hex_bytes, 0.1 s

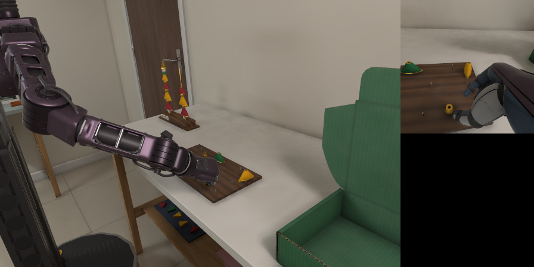R -20 404 675, -4 82 57, 100 0 8, 14, tips 12 21 105, 13 59 106, 6 36 62, -8 34 55, -18 33 50. Base. Camera 458, -3 38 93, 100 9 0

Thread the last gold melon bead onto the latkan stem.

80E80387D800800800D29800800800800800800800800800800800800800800800800800800
